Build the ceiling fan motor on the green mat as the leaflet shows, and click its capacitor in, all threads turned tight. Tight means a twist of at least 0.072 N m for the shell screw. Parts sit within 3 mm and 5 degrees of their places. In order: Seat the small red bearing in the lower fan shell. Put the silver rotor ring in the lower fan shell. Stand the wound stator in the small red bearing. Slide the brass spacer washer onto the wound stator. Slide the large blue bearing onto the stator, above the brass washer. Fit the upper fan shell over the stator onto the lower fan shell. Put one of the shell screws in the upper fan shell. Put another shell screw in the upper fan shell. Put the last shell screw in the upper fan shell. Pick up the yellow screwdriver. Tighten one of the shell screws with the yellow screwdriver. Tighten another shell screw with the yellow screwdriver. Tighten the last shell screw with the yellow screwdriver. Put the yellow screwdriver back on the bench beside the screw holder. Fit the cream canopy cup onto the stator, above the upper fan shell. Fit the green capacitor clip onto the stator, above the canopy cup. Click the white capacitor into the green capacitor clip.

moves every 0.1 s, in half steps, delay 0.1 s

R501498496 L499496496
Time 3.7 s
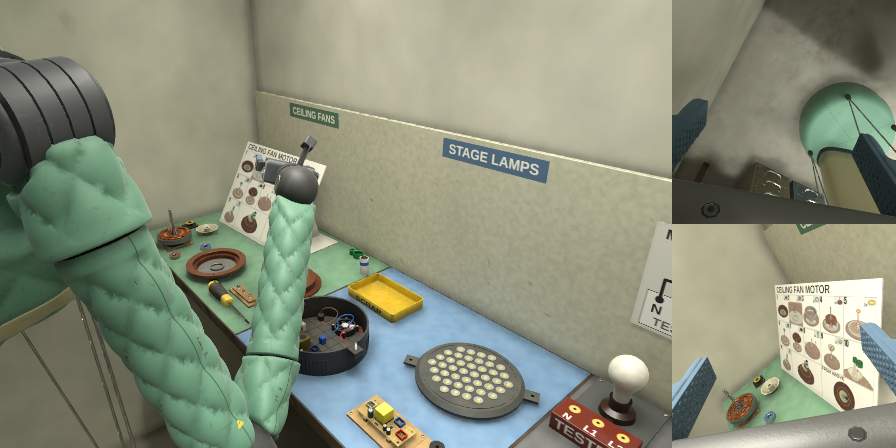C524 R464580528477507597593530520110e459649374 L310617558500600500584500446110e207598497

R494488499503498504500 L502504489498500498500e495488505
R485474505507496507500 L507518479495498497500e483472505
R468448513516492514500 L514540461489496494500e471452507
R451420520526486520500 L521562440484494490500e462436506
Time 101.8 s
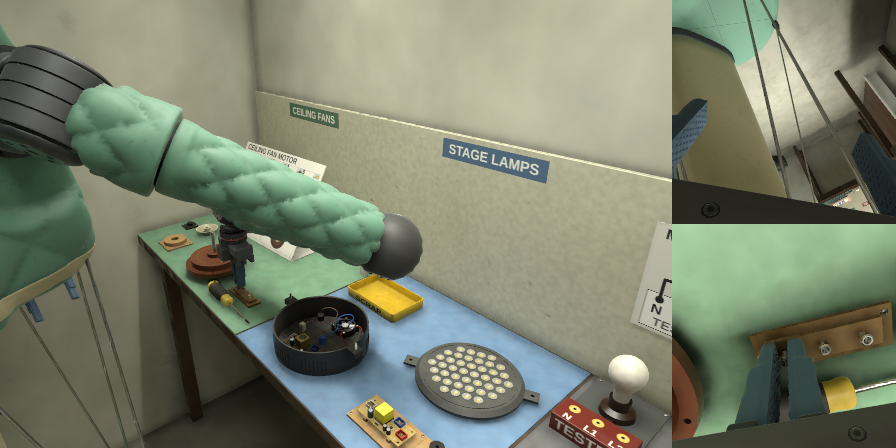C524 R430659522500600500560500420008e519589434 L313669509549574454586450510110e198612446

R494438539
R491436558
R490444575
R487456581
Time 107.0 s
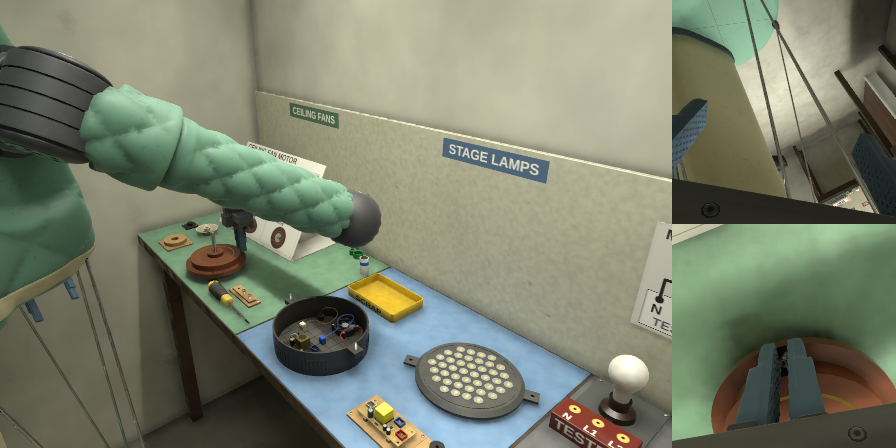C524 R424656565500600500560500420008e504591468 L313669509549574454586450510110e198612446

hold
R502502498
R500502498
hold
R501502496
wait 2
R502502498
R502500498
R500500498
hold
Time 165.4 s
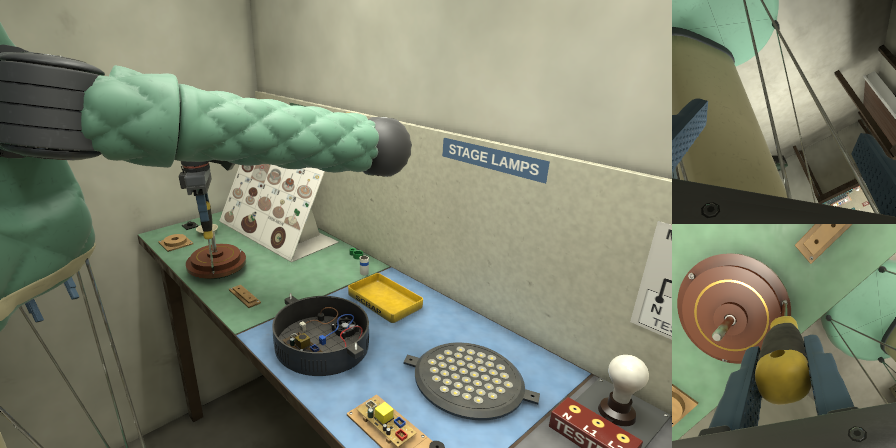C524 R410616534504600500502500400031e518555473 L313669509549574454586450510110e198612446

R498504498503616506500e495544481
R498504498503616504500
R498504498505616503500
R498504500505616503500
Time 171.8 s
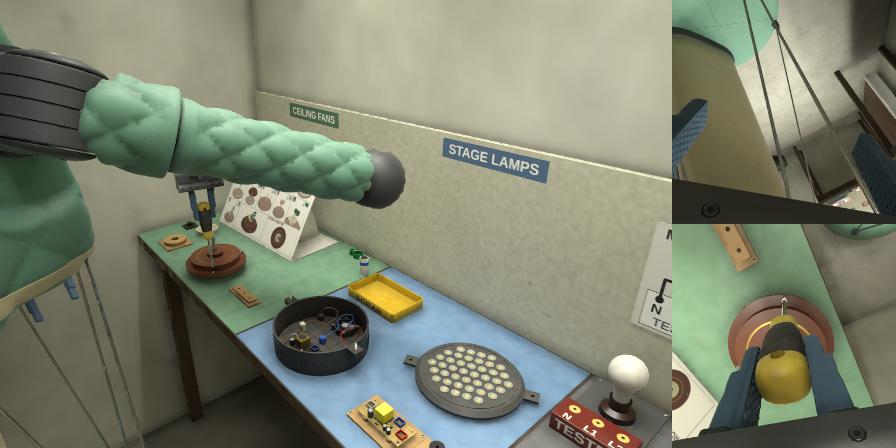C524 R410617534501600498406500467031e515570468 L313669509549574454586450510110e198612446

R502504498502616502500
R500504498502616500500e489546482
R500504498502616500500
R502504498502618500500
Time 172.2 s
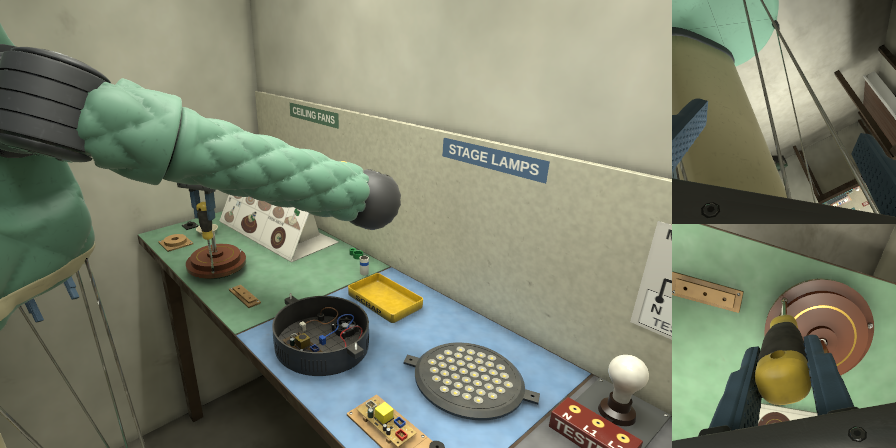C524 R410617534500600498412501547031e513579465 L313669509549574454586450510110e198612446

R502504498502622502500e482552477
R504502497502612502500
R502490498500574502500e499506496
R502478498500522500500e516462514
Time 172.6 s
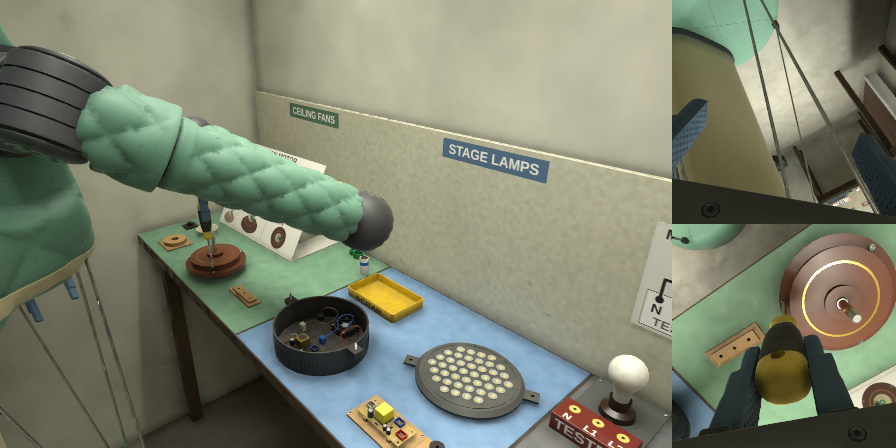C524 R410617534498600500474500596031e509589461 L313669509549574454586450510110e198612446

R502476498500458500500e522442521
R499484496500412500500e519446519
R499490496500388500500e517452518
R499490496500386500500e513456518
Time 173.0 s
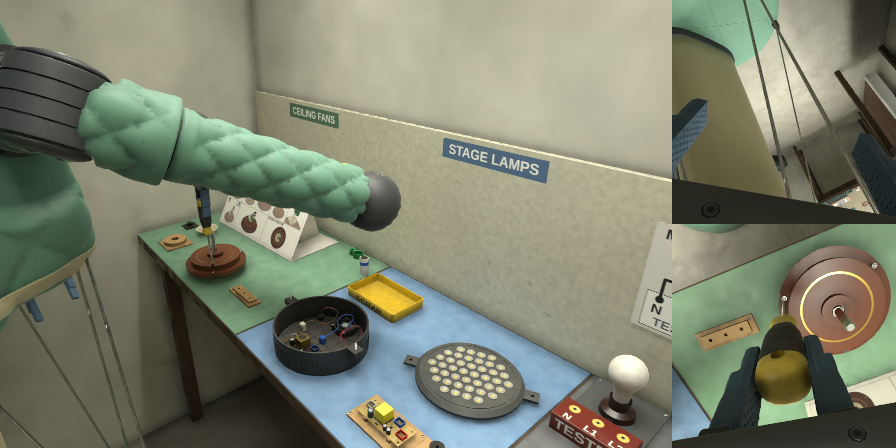C524 R410614534499600499440500580031e513580464 L313669510549574454586450510110e198612446

R502490498500386500500e513458516
R502490498500386500500e511458517
R502490498500386500500e509458517
R500492498500386500500e507458517
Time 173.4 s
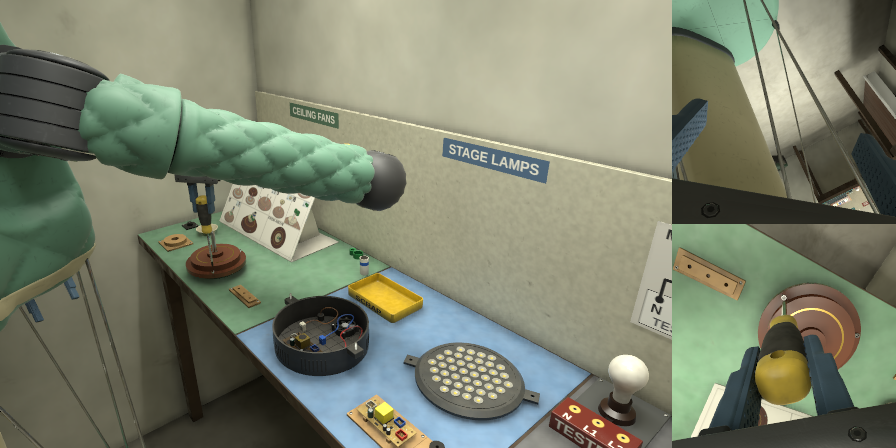C524 R410612534500600498400500509031e515570468 L313669509549574454586450510110e198612446

R500492498500384500500
R501494496500384500500
R501498496500384500500
R502496498500384500500
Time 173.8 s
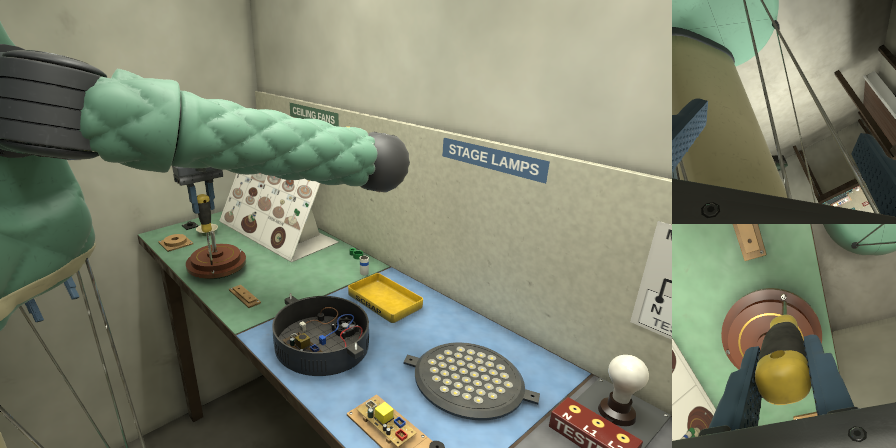C524 R410611534501600499426500432031e517562470 L313669510549574454586450510110e198612446

R500496498500386500500e504462514
R499496496500386500500
R501498496502384500500
R501498496500386500500
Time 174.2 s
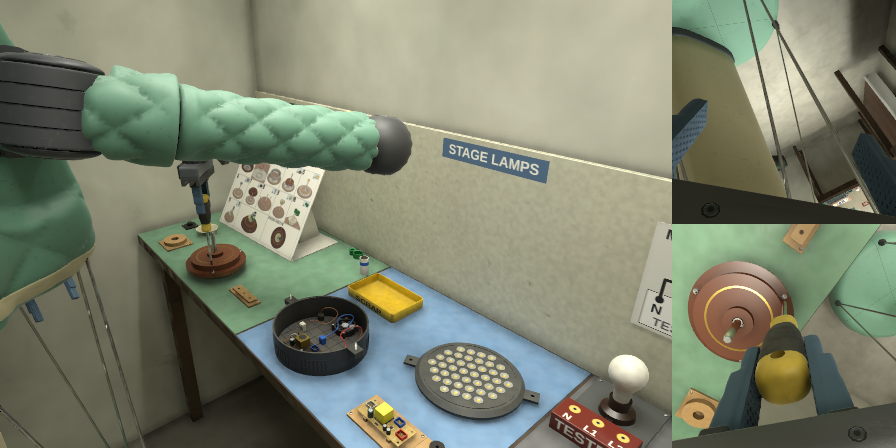C524 R410611534502600500502500400031e518554473 L313669510549574454586450510110e198612446

R502496498500386500500e505462507
R500496498500384500500
R499496496500386500500
R501496496500386500500
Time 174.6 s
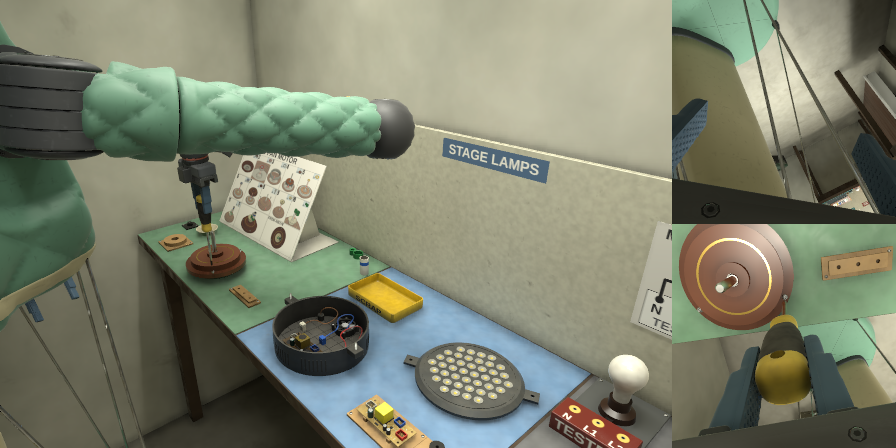C524 R410611534501600501576500434031e519547474 L313669509549574454586450510110e198612446

R501496496500386500500
R502498498502384500500e505464503
R502498498500390500500
R502496498500424500500
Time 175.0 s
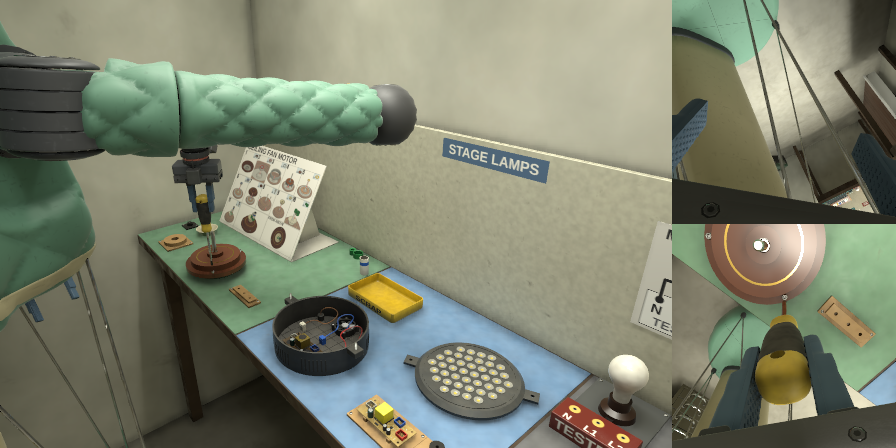C524 R410612534500600502599500511031e520541474 L313669509549574454586450510110e198612446

hold
hold
R501498496500500500500
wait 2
R500500498
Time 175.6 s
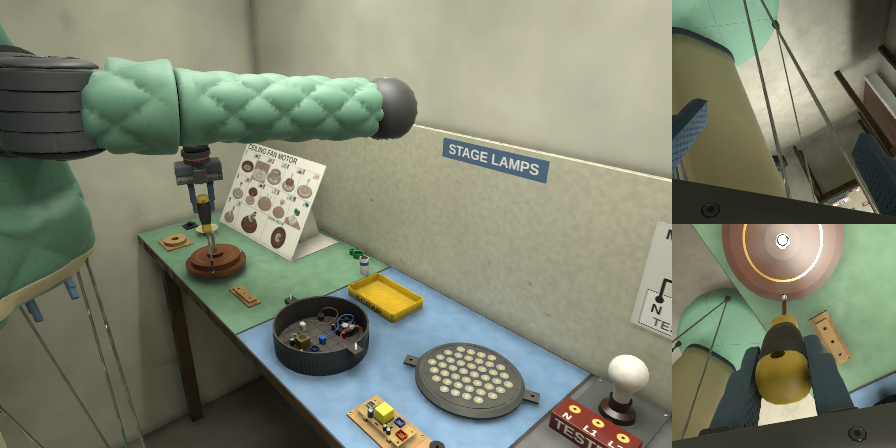C524 R410611534500600502594500534031e520538475 L313669509549574454586450510110e198612446

R500504498
R502512498
R501520496502500502500
R501522496
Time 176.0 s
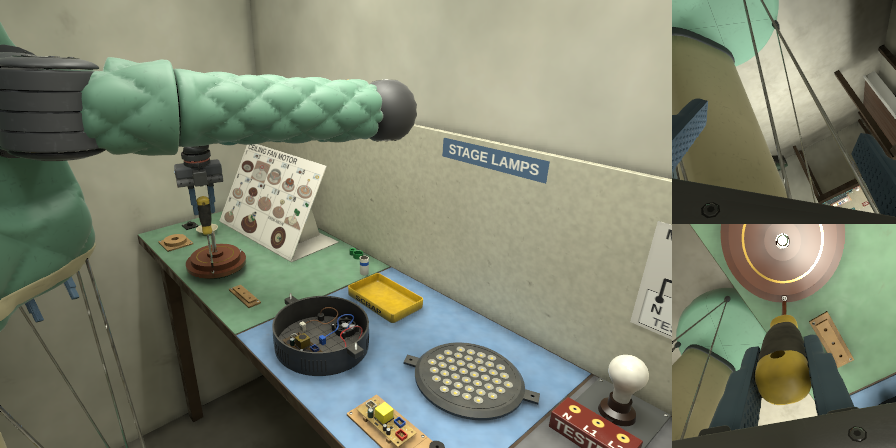C524 R410614534500600502594500534031e520539475 L313669510549574454586450510110e198612446

R501518496502504500500
R502510498500542500500
R500504498500586500500
R500502498500610500500
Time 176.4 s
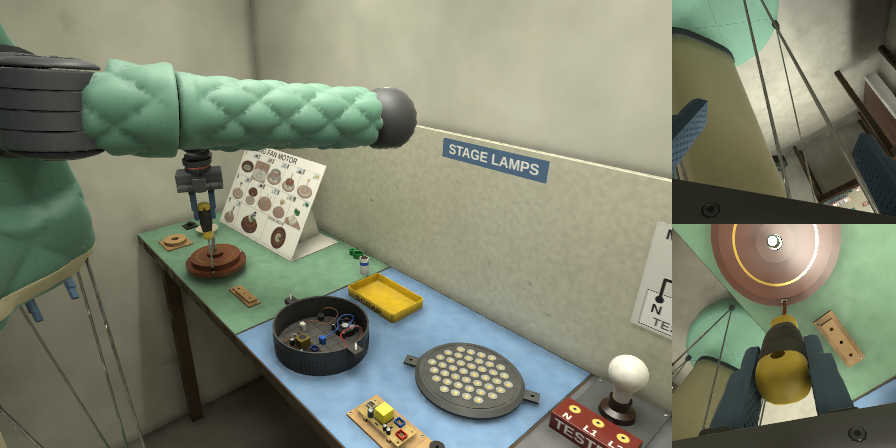C524 R410617534500600503599500515031e520542474 L313669509549574454586450510110e198612446

R502502498500616502500
R502502498500616502500e495540493
R502502498500616502500
R500502498500614500500
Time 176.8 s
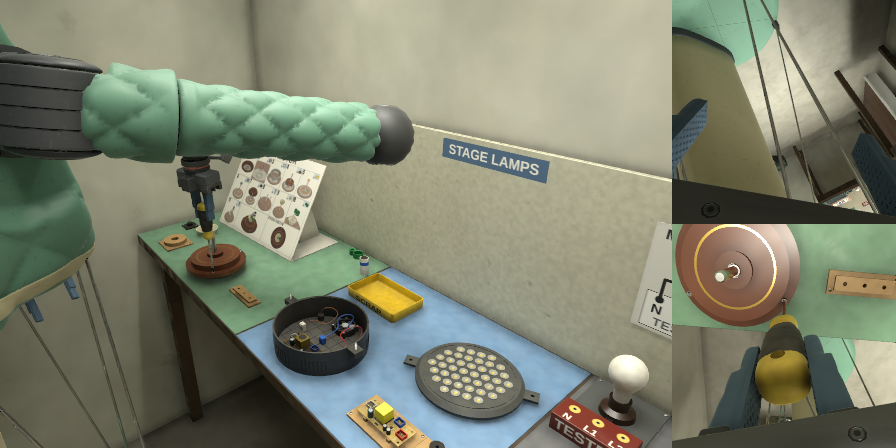C524 R410617534502600502578500437031e519550473 L313669510549574454586450510110e198612446

R500502498500618500500
R500502498500618500500e493540493
R502502498502618502500
R502502498502616500500
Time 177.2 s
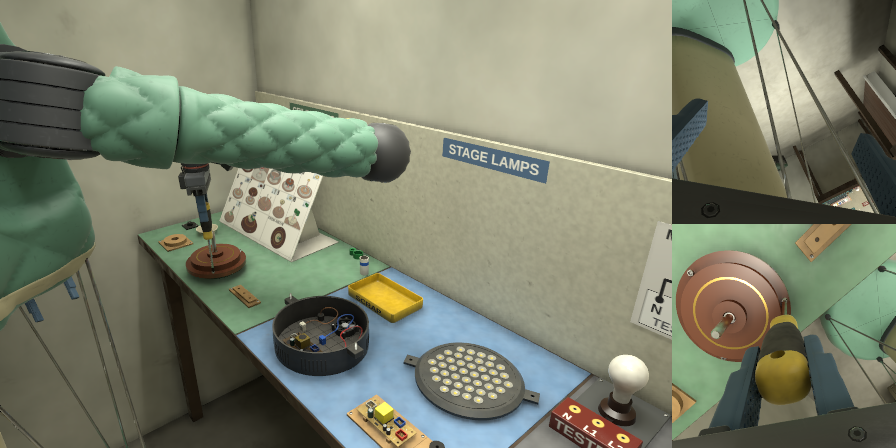C524 R410617534503600500505500400031e517558472 L313669509549574454586450510110e198612446

R502502498500616500500
R502502498500618500500e492544487
R502502498502618500500
R502502498502618500500
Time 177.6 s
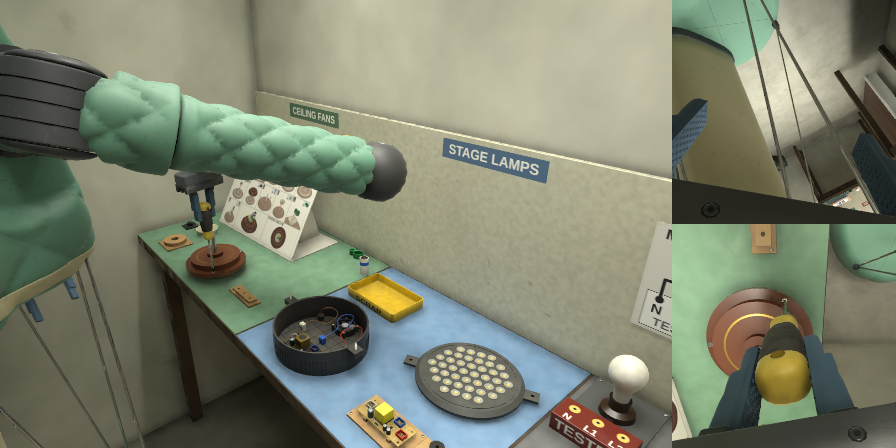C524 R410617534502600498429500430031e516567469 L313669509549574454586450510110e198612446

R502502498500616500500e489544483
R502504498500616500500
R502504498502618500500
R501504496502620500500e487548480
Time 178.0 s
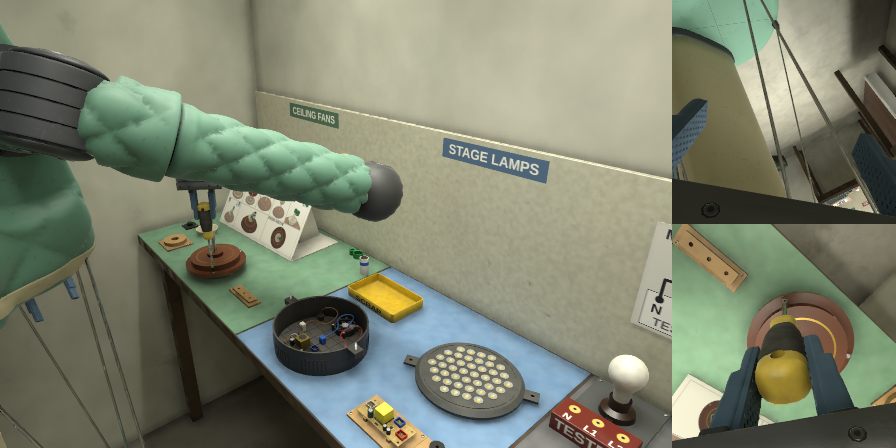C524 R410617534500600497400500506031e514575466 L313669509549574454586450510110e198612446

R502504498500624500500
R502504498500622500500
R502504498500622500500
R501500496500608500500e485538484
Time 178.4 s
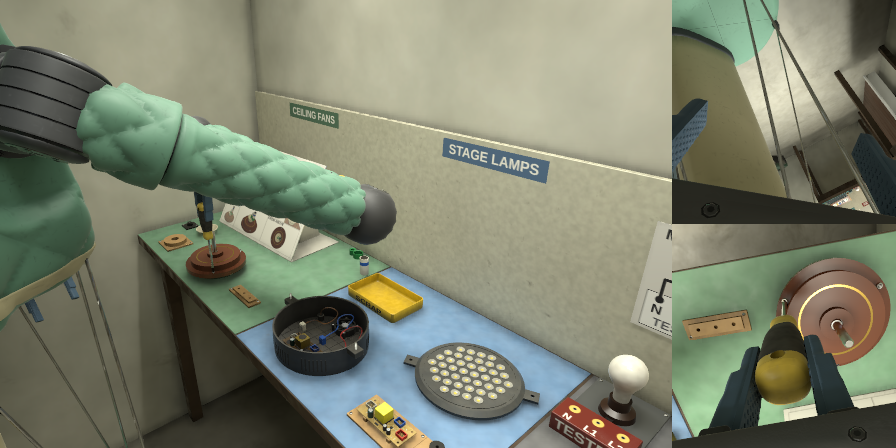C524 R410617534498600498442500581031e510586462 L313669509549574454586450510110e198612446

R501488496500566500500e502496500
R501478496500516500500e517460516
R502476498500454500500e522446521
R500484498500408500500e520448521
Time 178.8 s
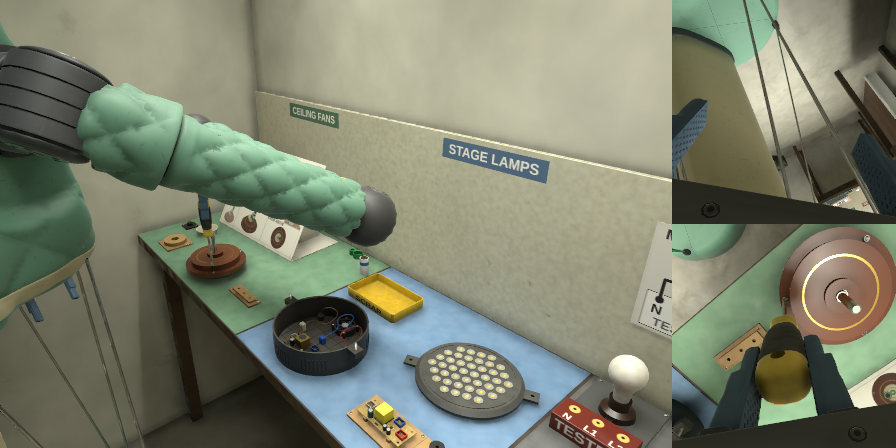C524 R410615534498600499472500596031e510586461 L313669510549574454586450510110e198612446

R500488498500388500500e515452520
R500490498500388500500e515456518
R502490498500386500500e511456518
R501492496500384500500e511458517
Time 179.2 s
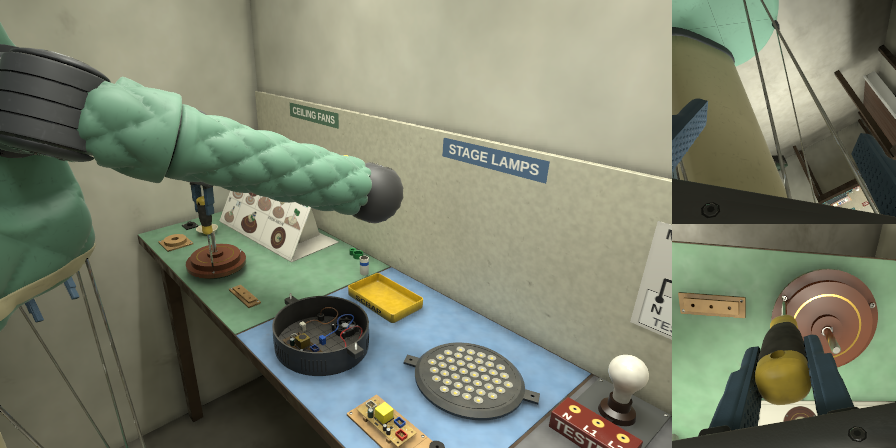C524 R410613534499600498412500547031e514576465 L313669510549574454586450510110e198612446

R499492496500386500500e509458519
R500492498500386500500e507460519
R500492498500386500500e507460517
R499494496500384500500
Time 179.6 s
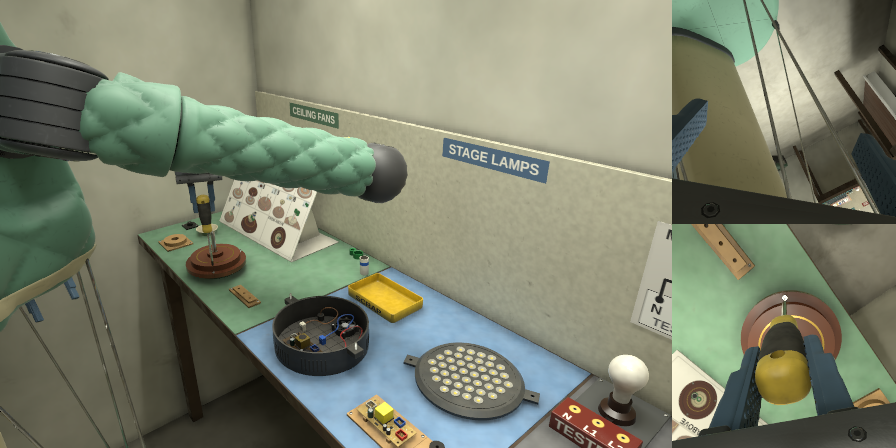C524 R410612534501600497406500466031e516567469 L313669509549574454586450510110e198612446

R501496496500384500500
R502496498500386500500
R502498498500386500500
R500496498500386500500e508462509
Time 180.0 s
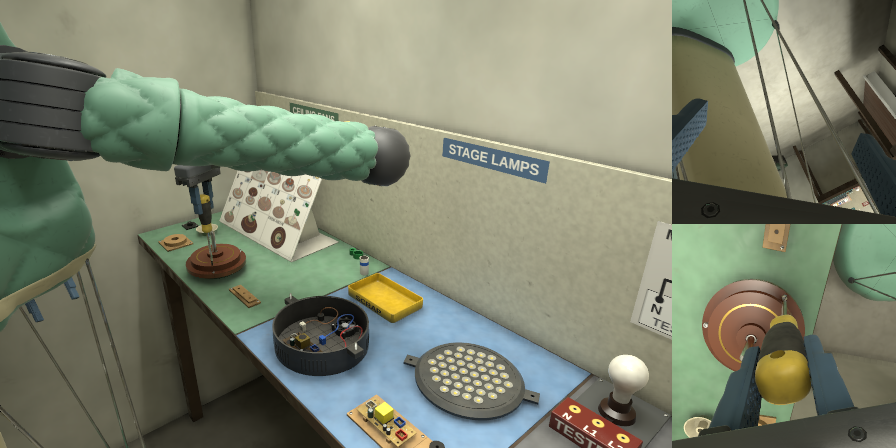C524 R410611534503600499463500407031e517559471 L313669509549574454586450510110e198612446

R499498496500386500500
R501496496502384500500
R501496496502386500500
R501496496500384500500e509462503
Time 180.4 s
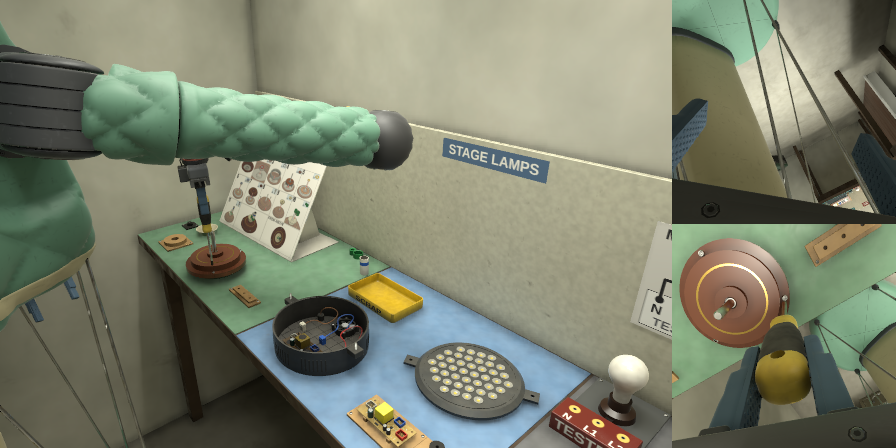C524 R410612534503600502544500410031e519552473 L313669510549574454586450510110e198612446

R502496498500384500500
R500498498500384500500
R499498496500386500500
R501496496500388500500
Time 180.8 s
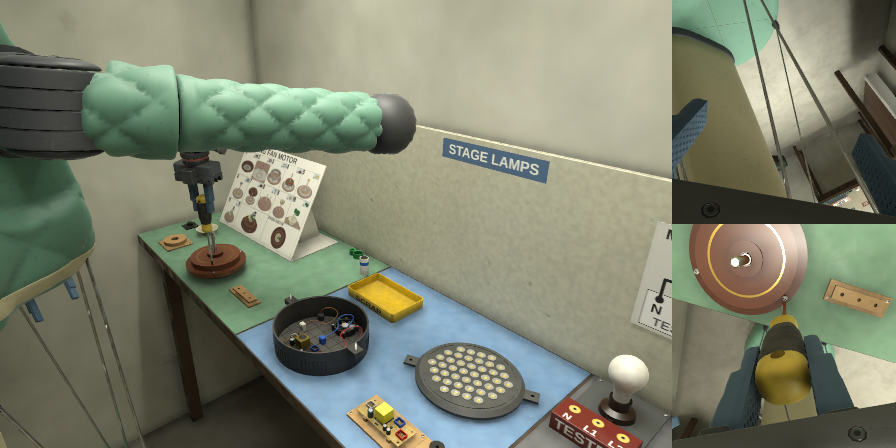C524 R410612534501600503596500473031e520545474 L313669509549574454586450510110e198612446

R502496498500394500500e503470504
R502496498500432500500
R502496498500472500500
R501498496
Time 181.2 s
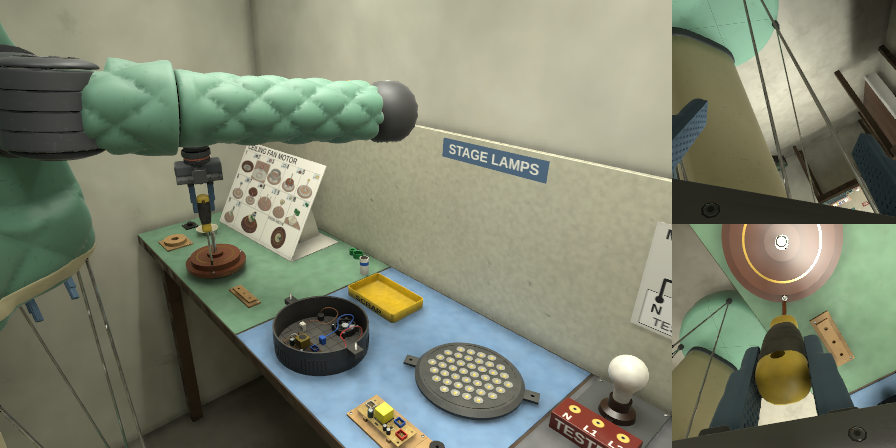C524 R410611534499600503594500534031e520539474 L313669509549574454586450510110e198612446

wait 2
R500500498
R500506498
R502514498
R501520496
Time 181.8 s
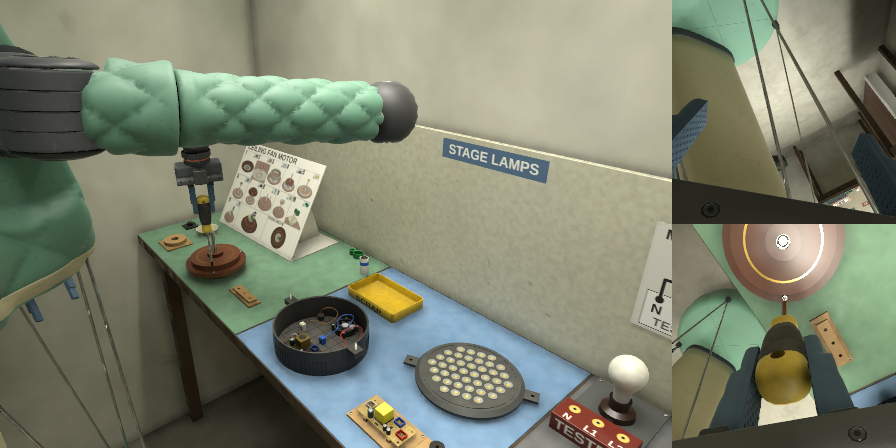C524 R410612534499600502594500534031e520540474 L313669509549574454586450510110e198612446

R501520496
R501518496502504500500
R500510498502542500500
R500504498500586500500
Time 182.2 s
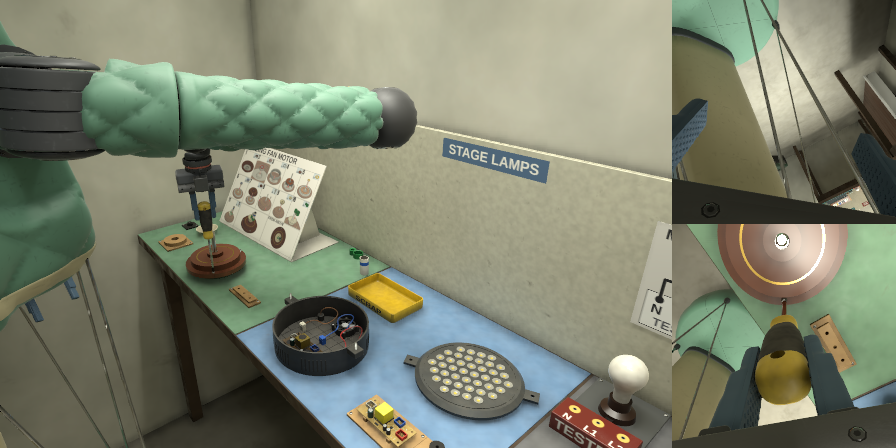C524 R410617534499600503594500533031e520542474 L313669510549574454586450510110e198612446

R502502498500610502500e493532497
R502502498500614502500
R502502498500618502500
R500502498500616500500
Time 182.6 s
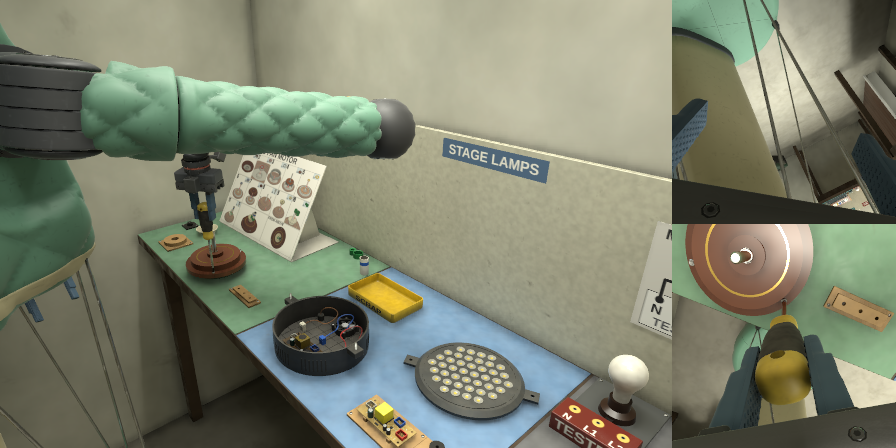C524 R410617534501600503593500464031e519548473 L313669509549574454586450510110e198612446

R500502498500618500500
R501504496500616500500
R501504496502616502500
R501504496502618500500e492542491
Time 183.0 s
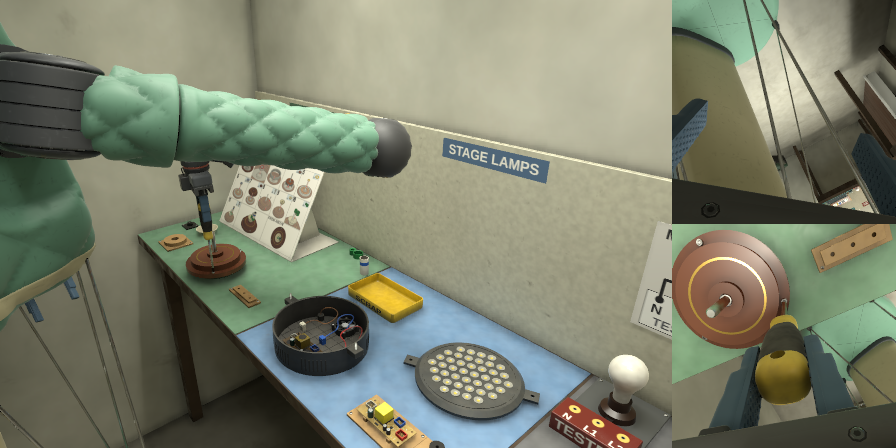C524 R410617534503600501536500407031e518557472 L313669510549574454586450510110e198612446

R502504498500618500500
R502504500500618500500
R502504498500616500500
R502504498500620500500e490544485
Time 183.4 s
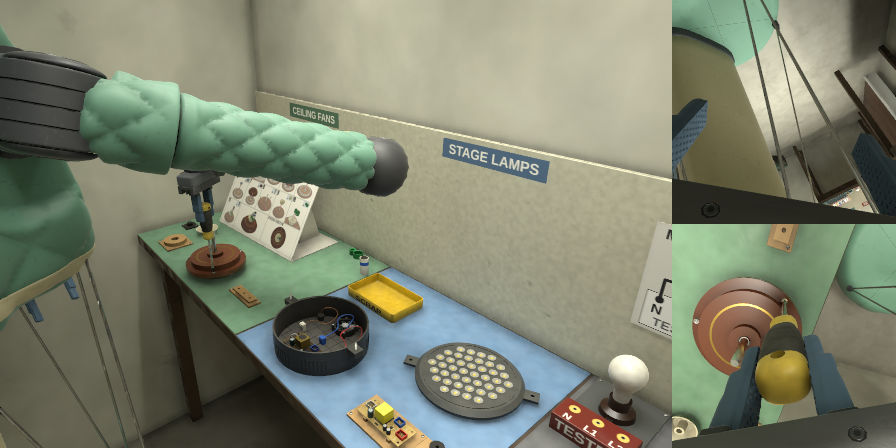C524 R410617534502600499454500411031e516565470 L313669509549574454586450510110e198612446

R501504496500606500500
R501504496500562500500
hold
hold
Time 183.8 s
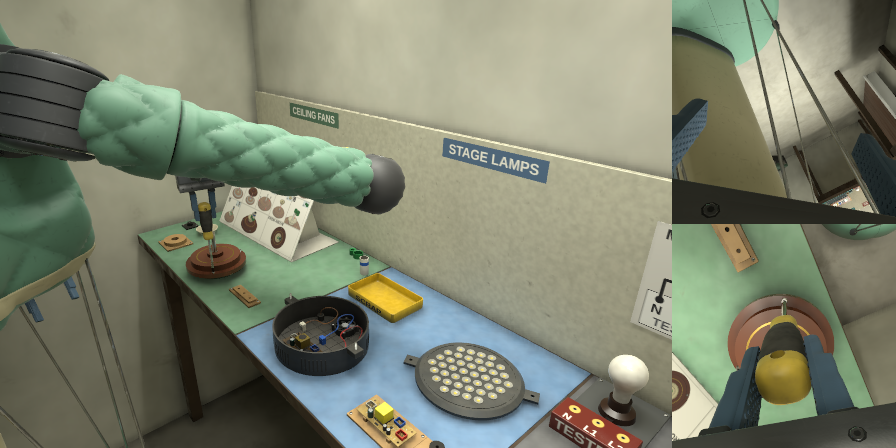C524 R410617534501600498409500459031e515572467 L313669509549574454586450510110e198612446

R500504498500492498500
R500504498500482498500
R502504498500484500500
R501502496
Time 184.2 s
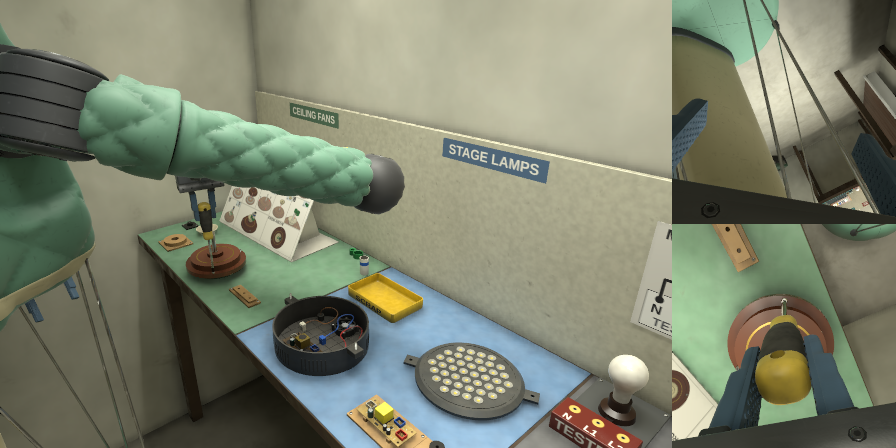C524 R410617534501600497411500455031e515572468 L313669509549574454586450510110e198612446

hold
R499498496
R500490498
R499480496
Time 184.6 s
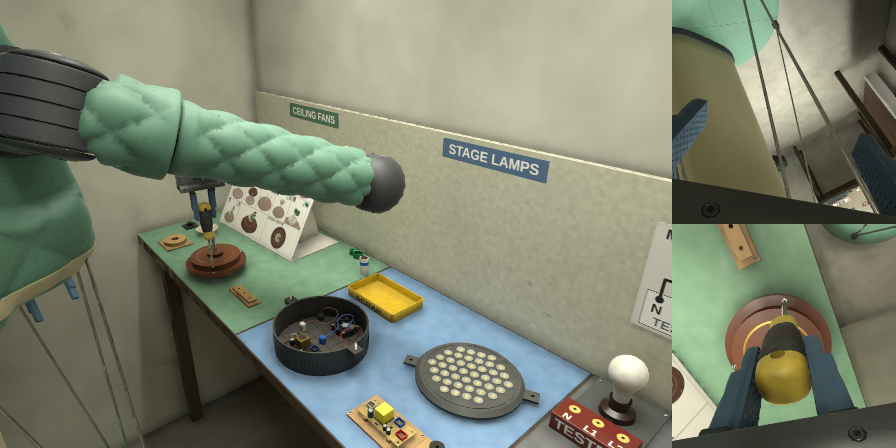C524 R410617534501600498412500452031e515572467 L313669509549574454586450510110e198612446

R499468496
R501464496
R502468498
R502476498
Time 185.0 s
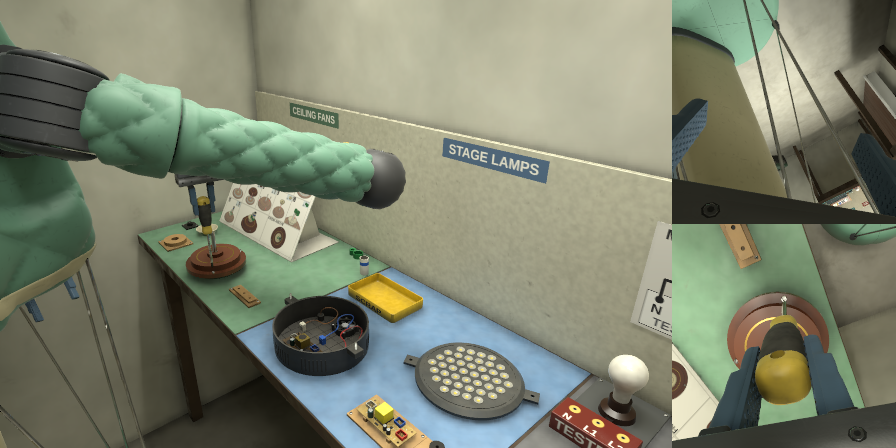C524 R410612534501600497412500452031e515569468 L313669510549574454586450510110e198612446

hold
hold
hold
R503490506500488500500
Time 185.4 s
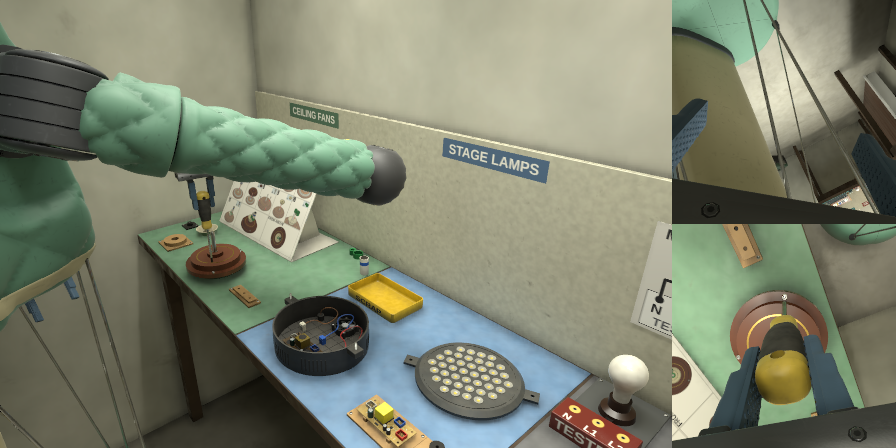C524 R410609534501600497412500452031e515568469 L313669509549574454586450510110e198612446

R509480519500472500500
R518470538502448500500
R525464553502426500500
R529468564500412500500e502448528
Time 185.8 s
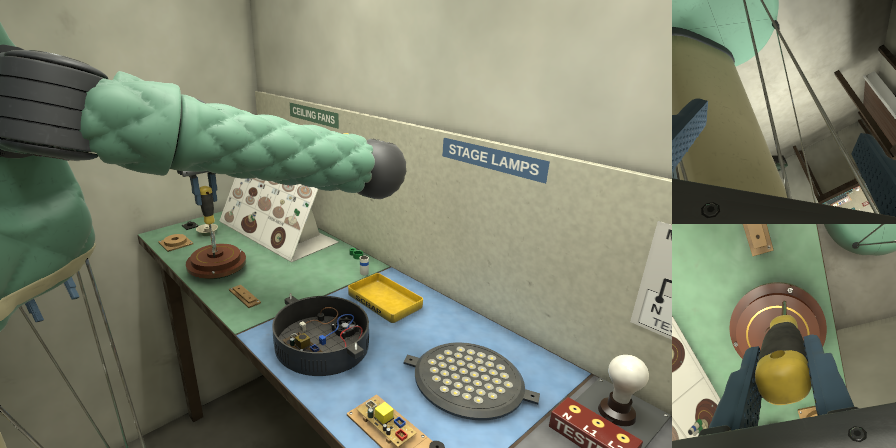C524 R412606538502600498424500435031e516564471 L313669509549574454586450510110e198612446

R529478568500408500500e499450529
R532496572500402500500
R531514570502402500500
R528530560502412500500
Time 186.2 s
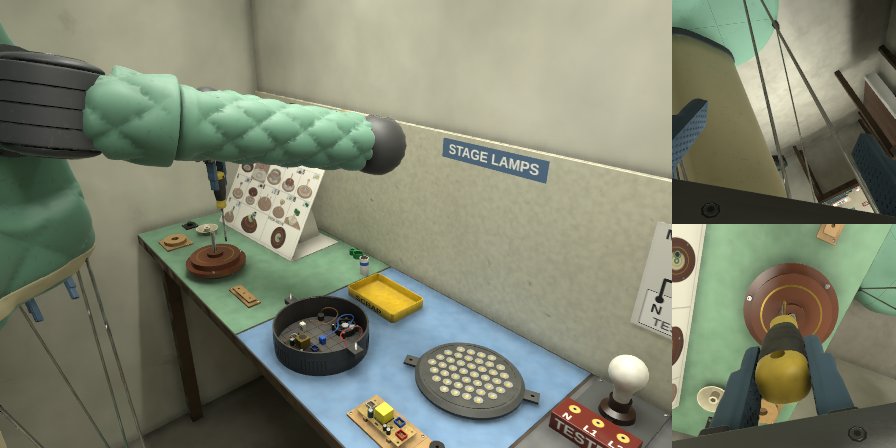C524 R418602553502600499480499402031e516554477 L313669510549574454586450510110e198612446

R522536551502428500500
R513532530502454500500
R506518509502480500500
R502508498
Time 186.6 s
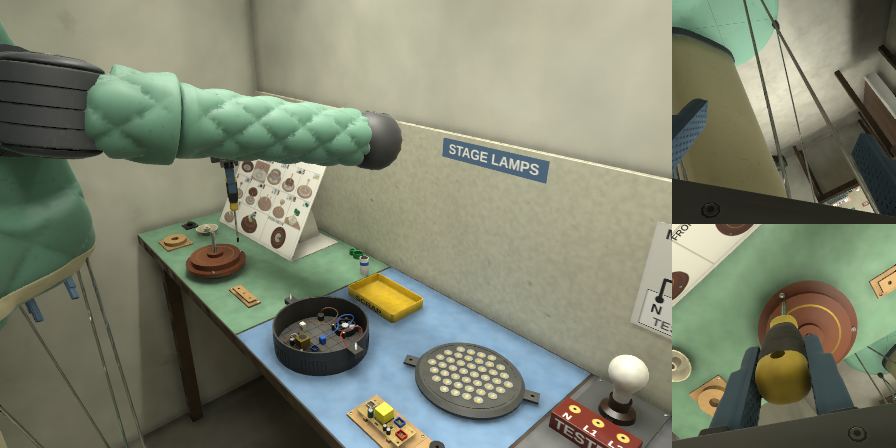C524 R422610564503600500531500405031e514554479 L313669510549574454586450510110e198612446

hold
hold
hold
hold
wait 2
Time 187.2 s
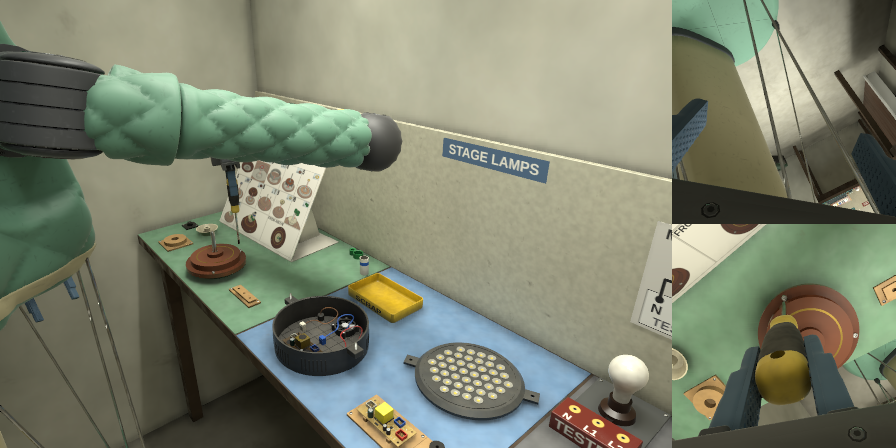C524 R422611565503600501534500406031e514554479 L313669510549574454586450510110e198612446

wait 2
R500498498500510500500
R500498498500524500500
R502502498500546500500
R502504498500564500500e494516503
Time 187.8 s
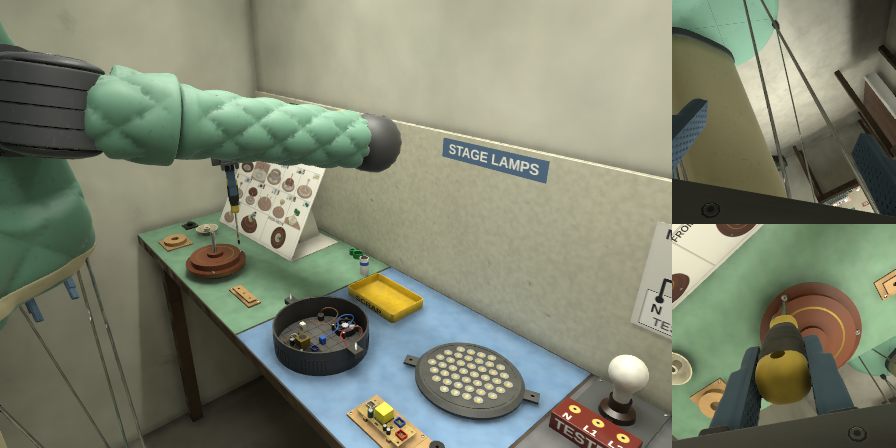C524 R422611565503600501526500403031e514555479 L313669509549574454586450510110e198612446

R499504496500576500500
R500502498500582500500
R502504498500586500500
R501506496500584500500
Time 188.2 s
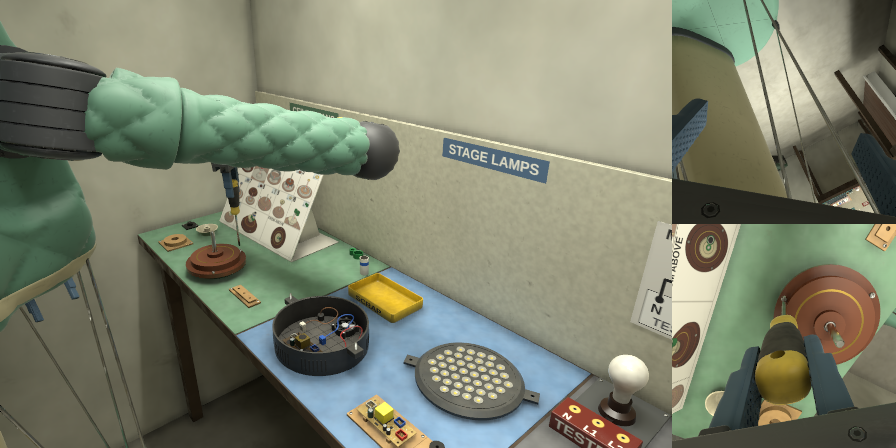C524 R422612565503600499474500404031e513559479 L313669510549574454586450510110e198612446

R501506496500576500500
R500510498500562500500e494520499
R500512498502536500500
R500512498502520500500
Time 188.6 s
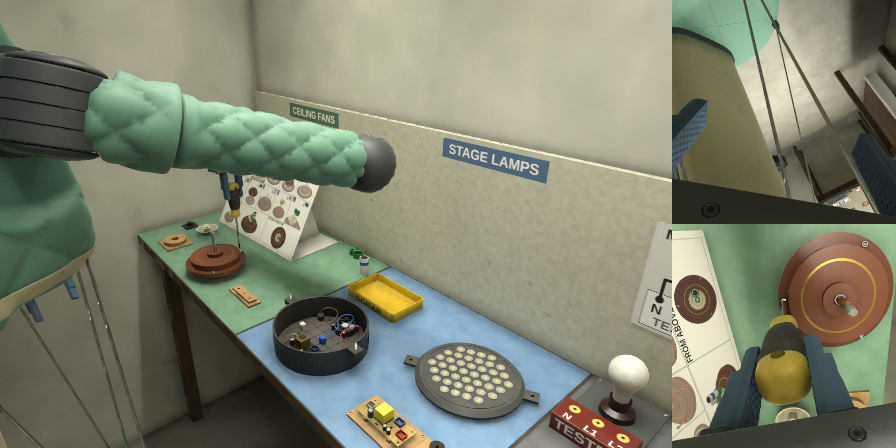C524 R422615565502600497427500432031e511565478 L313669509549574454586450510110e198612446

R501506496500546500500
R502502498500582500500
R501502496500600500500
R501502496500604500500
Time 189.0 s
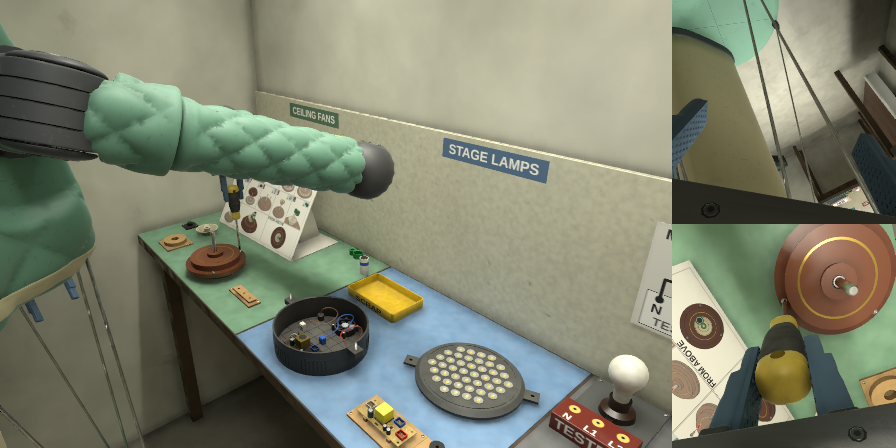C524 R422616565501600497408500462031e510569477 L313669509549574454586450510110e198612446

R501502496500604502500e490534489
R502502498500606500500
R502502498500606500500
R501502496500608500500
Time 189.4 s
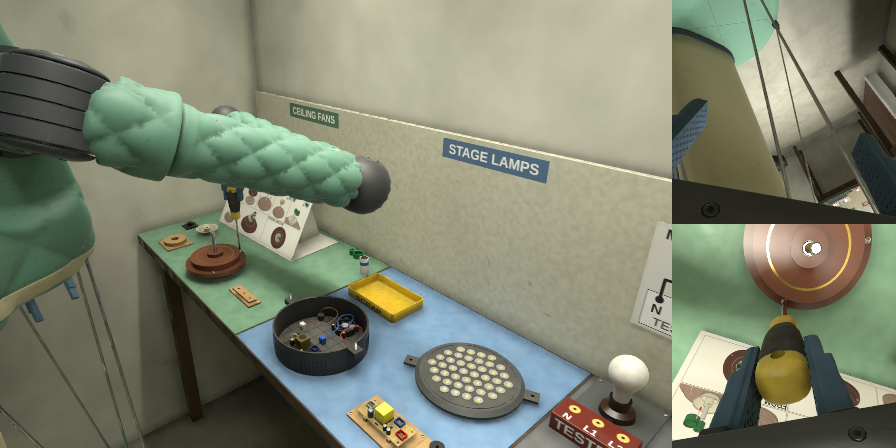C524 R422616565499600497407500536031e508576475 L313669509549574454586450510110e198612446

R503502495500606500500
R501502496500604500500e484538488
R501502496500606500500
R501500496500598500500e483534493
